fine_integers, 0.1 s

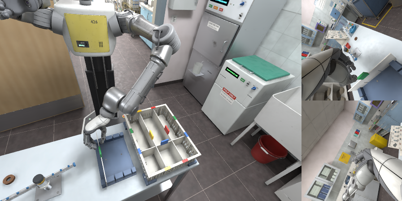R 560 -73 694, 73 67 14, 68 -72 -10, 104, tips 9 -10 133, 25 112 135, 7 113 135, -11 113 131. L 683 38 172, 33 8 -94, -22 98 0, 15, tips 16 -35 134, 25 -66 136, 6 -67 135, -11 -67 132. Camera 1061 145 787, -70 21 -68, 20 97 10
55997,-7250,69395,-16455,-5514,-18203,10370,876,-995,13308,2489,11223,13493,652,11267,13535,-1138,11307,13135,68346,3844,17245,-3089,27763,565,1543,1597,-3495,13425,2463,-6642,13591,599,-6675,13524,-1132,-6708,13162

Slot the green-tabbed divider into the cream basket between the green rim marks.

55982,-7113,69467,-16449,-5539,-18210,10370,877,-993,13308,2491,11222,13493,654,11266,13535,-1140,11305,13136,68479,3583,16560,-3096,27745,532,1557,1577,-3439,13432,2510,-6687,13541,598,-6678,13521,-1130,-6757,13165
